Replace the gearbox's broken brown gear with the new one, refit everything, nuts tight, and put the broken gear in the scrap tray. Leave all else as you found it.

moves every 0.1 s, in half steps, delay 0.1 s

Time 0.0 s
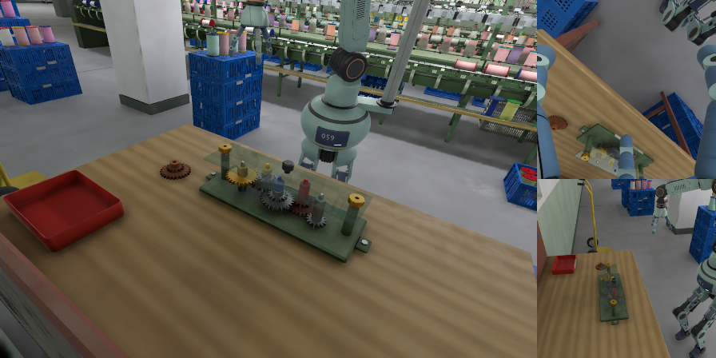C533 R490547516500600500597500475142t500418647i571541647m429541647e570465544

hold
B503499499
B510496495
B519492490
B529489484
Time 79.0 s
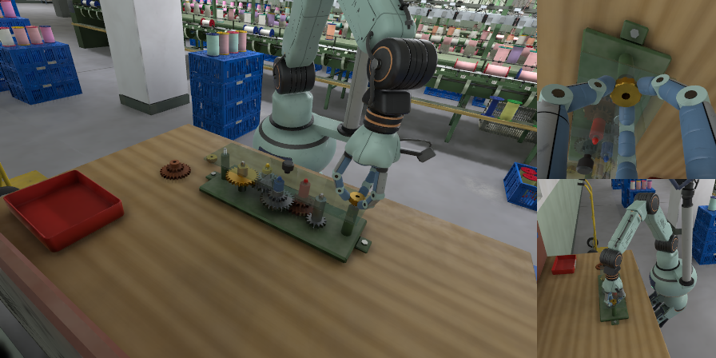C533 R552581365500600500446500416026t500479646i517511646m482511646e528481439

R500498500500392500500
R500498500500392500500m524484485
R500498500500390500500
R498498501500392500500
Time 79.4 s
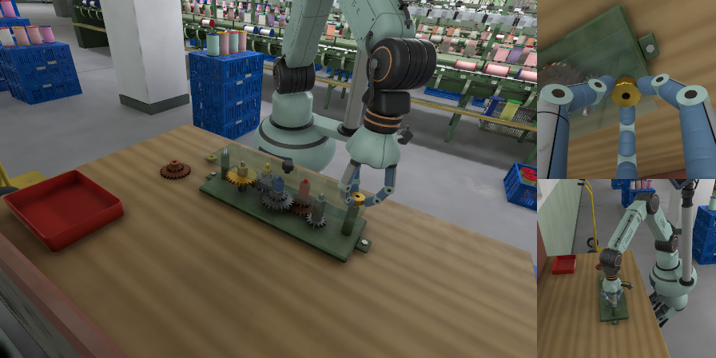C533 R552581365500600500524500403025t500479646i517510646m483511646e528481439

R498498501500392500500
R500498500500392500500
R500498500500392500500
R498498501500392500500
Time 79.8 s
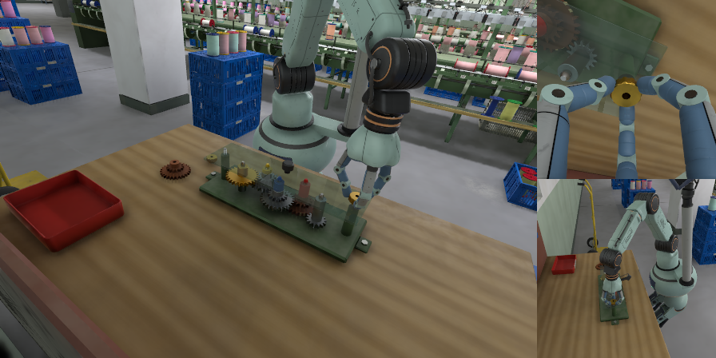C533 R552581365500600500587500451025t500479646i517510646m483511646e528481440

R498498501500392500500
R499498498501392502500
R499498498501390502500
R500498500500394500500i476483484m523484485
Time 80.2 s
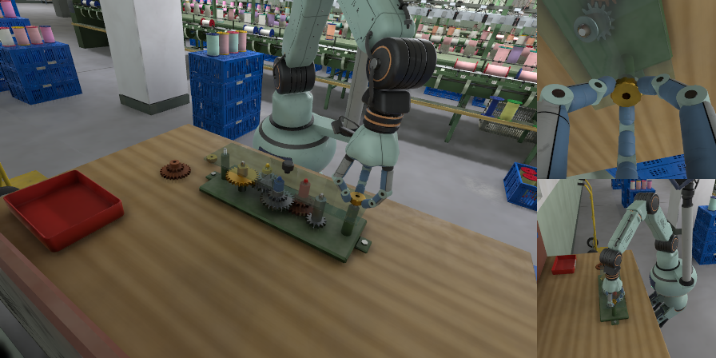C533 R552581365500600500595500530025t500479646i518511646m483511646e528481439

R499498498500392500500
R499498498500394500500
R499498498500392500500
R499498498500392500500
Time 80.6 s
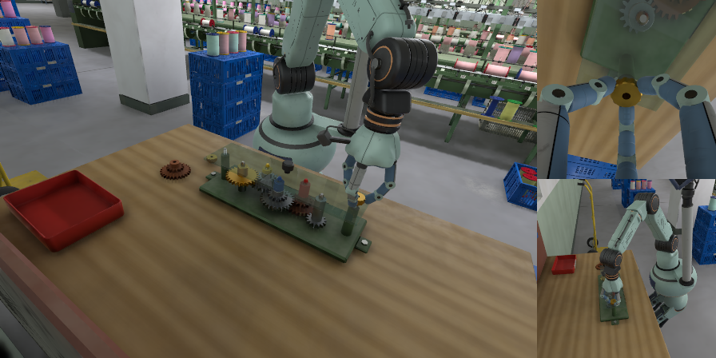C533 R552581365500600500544500590025t500479646i517511646m482510646e528481440

R499498498500400500500
R499494498500438500500
R500492500500476500500
hold
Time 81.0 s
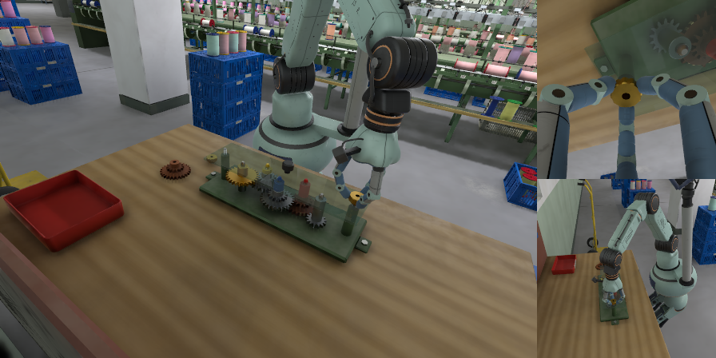C533 R552581365500600500487500599025t500479646i518510646m482510646e528480440

Rt500516493i483487490m516488491
Rt500515493i484487490
hold
R499496498500502500500
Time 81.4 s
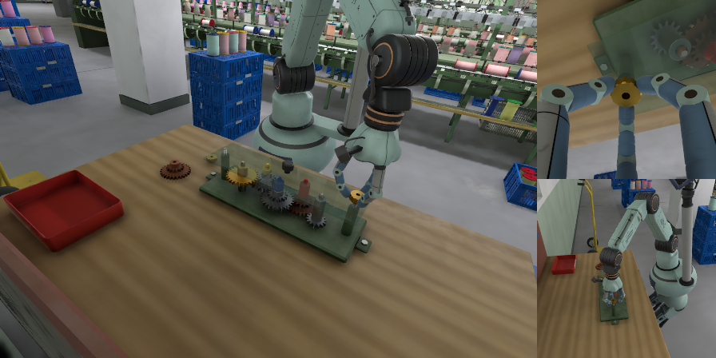C533 R552580365500600500487500599026t500478647i518510646m482510646e528480440

R499486498500508500500
R505476496500520500500t500517492i482488489m517487490
R519476489500546500500t500516492i483489490m515488491
R534484481500572500500
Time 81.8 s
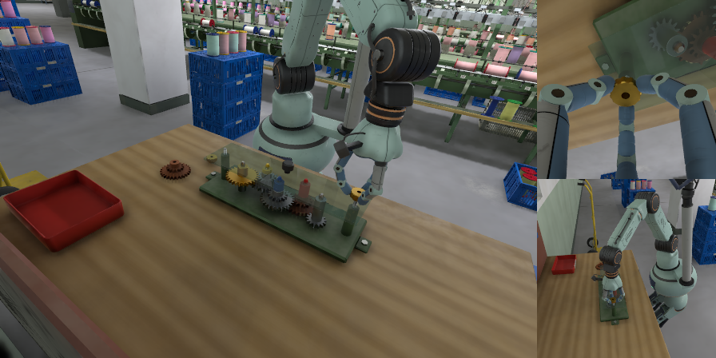C533 R552577364500600500498500600026t500478647i518509646m483510646e529480440

R540502476500590500500t500519491i481487488m517487489
R541520474500598500500t500521490i478486486m520486487
R537528476500600500500t500523489i476485484m522484486
R533528480497602500500
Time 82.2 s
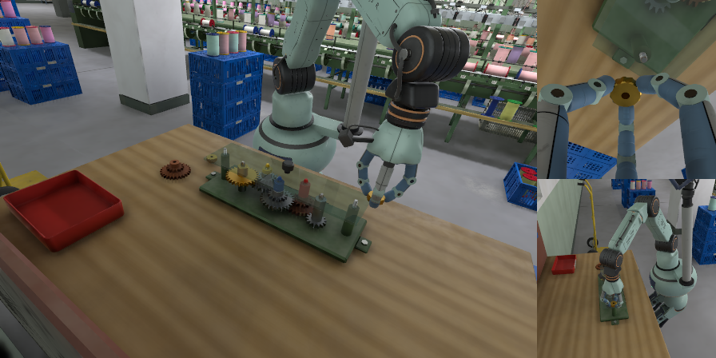C533 R561578359500600501562500579026t500478646i518509646m483510646e534486434

R530530482497602500500
R528532483500602500500
R528534481500602500500
R528536481499602498500
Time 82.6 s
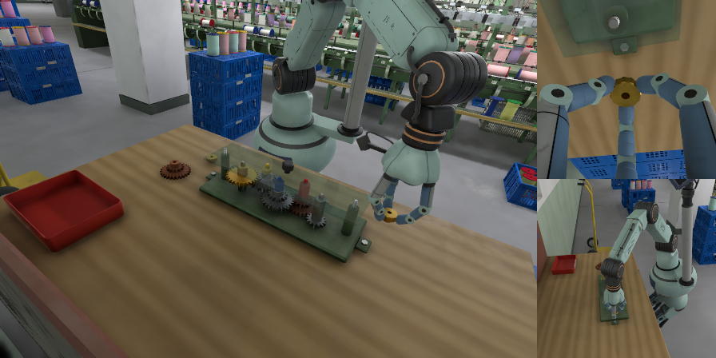C533 R567585355500600500599500514025t500478646i518509646m483510646e538491429

R527536485499602498500
R527540485499602498500
R525548483500598500500
R525554483500592500500
